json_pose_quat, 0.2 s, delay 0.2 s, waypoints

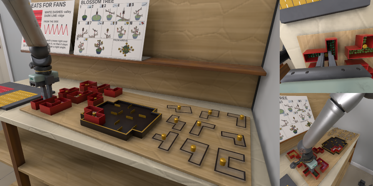R 536 147 37, 0 0 -100, 99 -10 0, 12. Base. Camera -8 -549 346, 86 38 -33, 41 -91 1
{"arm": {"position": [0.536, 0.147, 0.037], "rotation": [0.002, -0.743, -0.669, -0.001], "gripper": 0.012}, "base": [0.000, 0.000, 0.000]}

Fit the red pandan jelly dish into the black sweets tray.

{"arm": {"position": [0.537, 0.138, 0.076], "rotation": [0.001, -0.774, -0.633, -0.001], "gripper": 0.000}}
